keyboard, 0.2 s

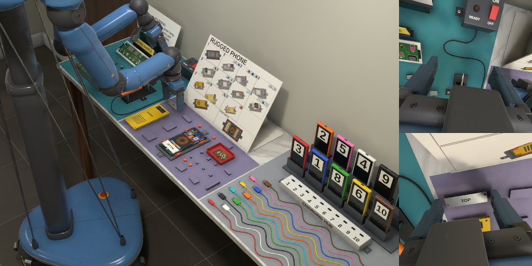R -109 1412 1868, 0 100 0, 60 0 -80, 85. L -167 1268 2048, 32 94 12, 60 -11 -79, 94. Base. Camera 2235, 0 65 76, 100 0 0

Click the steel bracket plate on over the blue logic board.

R> f4
